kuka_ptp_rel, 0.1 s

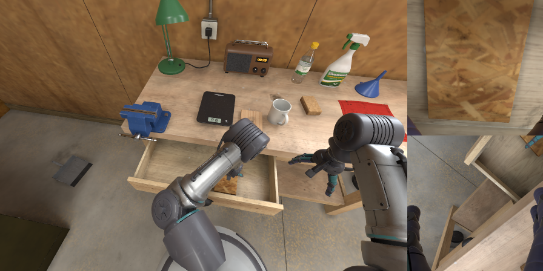R joints 141 -14 58 45 -26 -100 -41, 323 47 1116, 0 0 -100, 0 100 0, 83, tips 0 -50 96, 8 49 97, -8 49 97. L joints 122 1 -9 123 10 12 120, 286 253 777, 17 18 -97, 71 -71 0, 83, tips 0 63 87, 8 -62 88, -8 -62 88. Torso joints 276. Camera 22 60 1505, 33 48 -81, 82 -57 0

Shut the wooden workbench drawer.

L: PTP_REL {A1 3.06, A2 -0.48, A3 -0.38, A4 1.24, A5 0.12, A6 -1.87, A7 -0.38}
